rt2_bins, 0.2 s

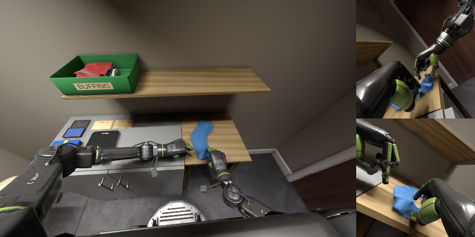R 371 -186 834, 65 10 -76, 76 -4 65, 15, tips 15 26 124, 15 69 125, 6 43 74, -10 40 66, -21 40 59. L 368 -91 857, 7 -68 -73, -5 73 -69, 0, tips 21 -44 80, 18 -46 124, 6 -43 74, -10 -40 66, -22 -38 60. Base. Camera 100 -7 1440, 67 -5 -74, -8 -100 0

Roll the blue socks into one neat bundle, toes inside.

0 126 128 128 127 115 127 251 129 136 126 129 120 126 128 128 126 128 128 126 128 128 127 128 128 128 128 128 128 255 128 128 128 128 128 128 128 128 128 128 128 128 128 128 128 128 128 128
